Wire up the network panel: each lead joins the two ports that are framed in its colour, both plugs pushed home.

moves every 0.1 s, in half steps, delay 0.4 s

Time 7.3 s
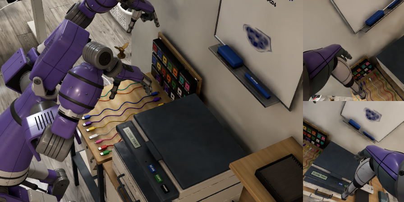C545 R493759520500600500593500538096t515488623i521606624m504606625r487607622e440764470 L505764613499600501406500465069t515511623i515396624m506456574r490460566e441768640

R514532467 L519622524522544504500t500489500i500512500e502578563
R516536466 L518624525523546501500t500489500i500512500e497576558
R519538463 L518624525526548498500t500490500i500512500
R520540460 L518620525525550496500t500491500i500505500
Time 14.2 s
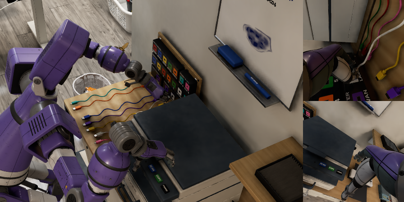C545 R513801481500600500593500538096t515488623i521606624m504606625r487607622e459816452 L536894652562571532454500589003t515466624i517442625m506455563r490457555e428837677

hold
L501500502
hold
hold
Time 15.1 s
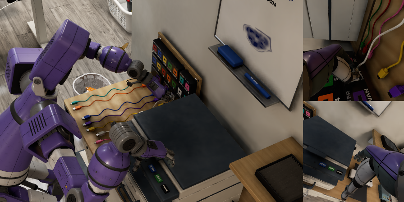C545 R513801481500600500593500538096t515488623i521606624m504606625r487607622e459816452 L538895653562571532454500589003t517466624i517442625m506455563r490457555e430837676

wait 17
Lt504471487
hold
hold
hold
hold
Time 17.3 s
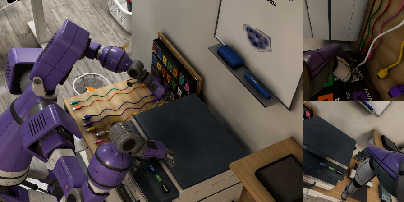C545 R513801481500600500593500538096t515488623i521606624m504606625r487607622e459816452 L538895653562571532454500589003t516466624i517442625m506455563r490457555e430837676

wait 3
L502500504500504500500
L505500504500508500500
L506500506500510500500
L508500507500510500500
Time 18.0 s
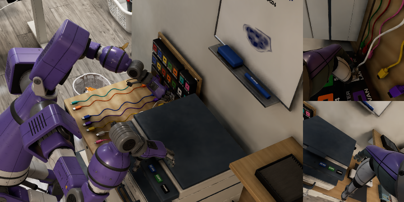C545 R513801481500600500593500538096t515488623i521606624m504606625r487607622e459816452 L538895653562571532454500589003t515466624i517442625m506455563r490457555e430837676

L508500507500510500500
L508500507500510500500
L509500509500510500500
L512500510500510500500
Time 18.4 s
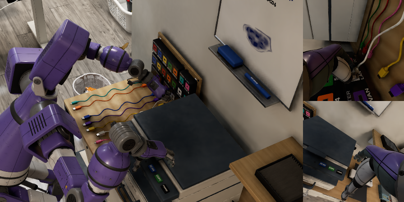C545 R513801481500600500593500538096t515488623i521606624m504606625r487607622e459816452 L539894654564571529458500591003t516466624i517442625m506455563r490457555e430839676

L514500509
L514502509
L511502508501498497500
Lt501472488
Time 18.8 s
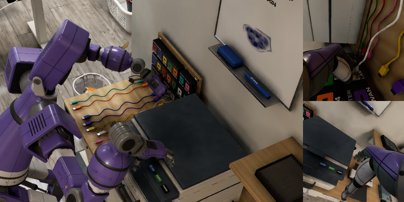C545 R513801481500600500593500538096t515488623i521606624m504606625r487607622e459816452 L540894654566572524466500594003t517466624i517442625m506455563r490457555e431842674

hold
hold
L505502504502486499500e502478508
L501502497502472499500
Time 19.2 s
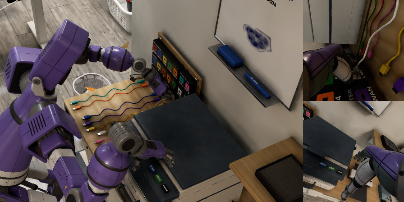C545 R513801480500600500593500538096t515488623i521606624m504606625r487607622e459816452 L540894655566571522468500595002t519466624i517441625m506455563r490457555e432843673

L497502495500472500500t500484494i502516494
L498500496t501498500i500501500
Lt502500500i500499500
Lt503500500i500498500
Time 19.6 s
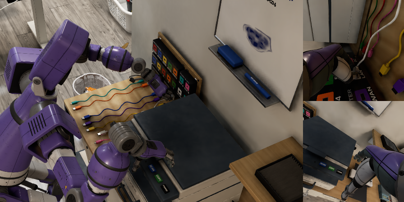C545 R513801481500600500593500538096t515488623i521606624m504606625r487607622e459816452 L540894654564571529459500591003t517466624i517442625m506455563r490457555e432838675

Lt502501499i500498499
Lt501502500i500498500
Lt499504500i499496500m500500502r500502503
Lt498504500m500500504r500501505
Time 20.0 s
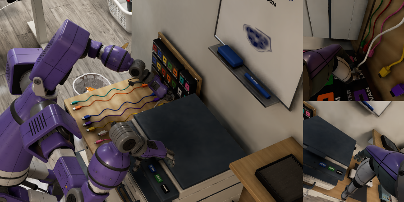C545 R513801481500600500593500538096t515488623i521606624m504606625r487607622e459816452 L540894654562571533454500589006t517468624i516439625m506455563r490457555e432835676

Li499497500m500501504r500501505
Lt498501500m500501507r500501506
Lm500500504r500501505
Lm500499504r500501504
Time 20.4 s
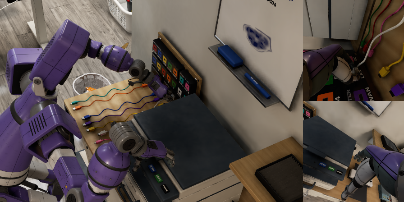C545 R513801481500600500593500538096t515488623i521606624m504606625r487607622e459816452 L540894654562571533454500589011t517472624i516435625m506455565r490458558e432835675

Lm500500502
L494492497t500502500i500499500m500500502
L483474489m500500502
L475460479
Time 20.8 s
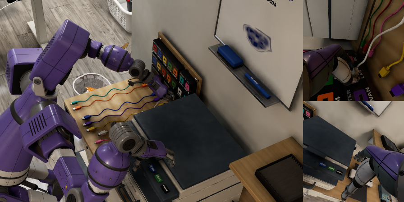C545 R513801481500600500593500538096t515488623i521606624m504606625r487607622e459816452 L540894654562571533454500589013t516473624i515433625m506456571r490459565e432835675

L479460468
L485472456
L490492444
L489518440
